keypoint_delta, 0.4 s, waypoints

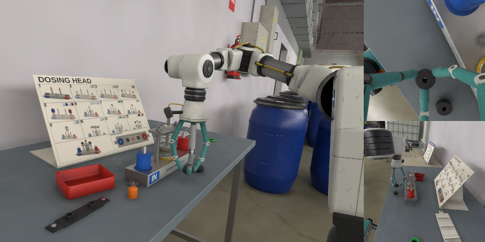R 43 272 675, 1 100 1, -3 -1 100, 26, tips 0 -18 199, 18 10 199, -17 10 200. Base. Camera 308, 2 19 98, 100 -9 0

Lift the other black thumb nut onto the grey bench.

R500519500499500514500500485t500514496i482491494m518489493 B500499500
